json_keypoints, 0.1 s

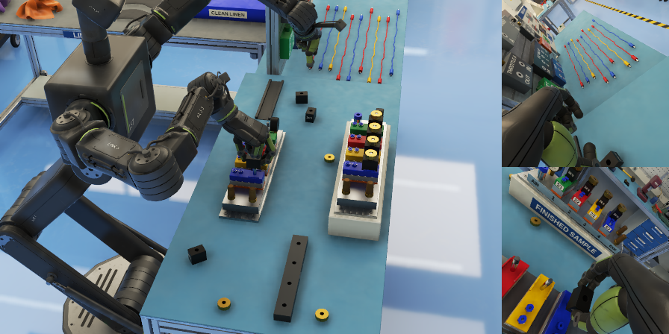R 428 -87 118, 0 0 -100, 100 0 0, 31, tips 15 24 124, 24 70 125, 6 70 125, -11 43 56, -22 42 51. L 508 388 131, 0 3 -100, -3 -100 -3, 24, tips 17 -20 106, 16 -74 107, 7 -44 74, -10 -40 66, -21 -39 60. Base. Camera 722 -1368 1122, -18 77 -62, 98 21 -3
{"right": {"points": [428.1, -87.0, 237.8, 402.7, -87.1, 117.7, 453.8, -86.8, 117.8], "thumb": [14.8, 23.8, 123.9], "index": [23.6, 69.7, 125.1], "middle": [6.3, 70.0, 125.0], "ring": [-10.5, 43.0, 55.8], "little": [-22.1, 41.8, 51.0]}, "left": {"points": [508.2, 385.1, 250.9, 507.5, 366.3, 130.3, 508.9, 410.5, 131.6], "thumb": [16.7, -19.7, 106.1], "index": [16.4, -74.1, 107.3], "middle": [6.6, -43.8, 74.2], "ring": [-9.7, -40.3, 65.7], "little": [-21.4, -39.3, 59.8]}, "base": [0.0, 0.0, 0.000]}

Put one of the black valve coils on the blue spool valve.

{"right": {"points": [428.3, -87.0, 232.3, 410.3, -87.0, 112.3, 446.8, -86.9, 112.3], "thumb": [16.3, 39.5, 119.9], "index": [22.7, 61.3, 123.3], "middle": [5.5, 62.6, 122.0], "ring": [-10.7, 43.4, 55.6], "little": [-21.7, 41.8, 51.0]}, "left": {"points": [508.2, 385.2, 250.9, 507.5, 366.4, 130.3, 508.8, 410.6, 131.6], "thumb": [16.8, -19.7, 106.1], "index": [16.3, -74.0, 107.3], "middle": [6.6, -43.8, 73.7], "ring": [-9.8, -40.3, 65.5], "little": [-21.0, -39.4, 59.2]}}
